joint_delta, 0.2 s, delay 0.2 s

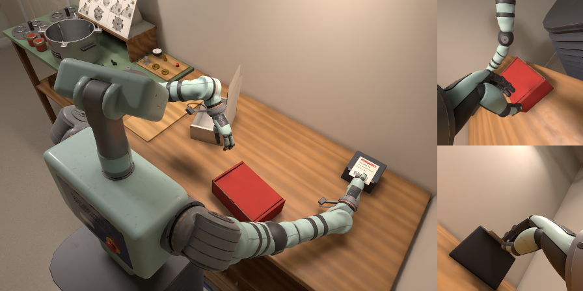R joints 39 13 43 41 126 -42 -118, 681 -413 80, 89 0 -45, 45 0 89, 0, tips 13 34 104, 20 43 105, 4 44 106. L joints 60 37 -46 100 119 -91 -10, 413 18 180, -1 -3 -100, 20 98 -3, 26, tips 13 -20 104, 18 -58 105, 3 -59 106. Torso joints 324. Base. Camera -190 -417 1005, 53 40 -75, 63 -78 4

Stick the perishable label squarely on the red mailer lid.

R432497408666416594644500t502518491i496488494m500492496 L500501500503499501502501t500500500i500500500m500500500 B500500500
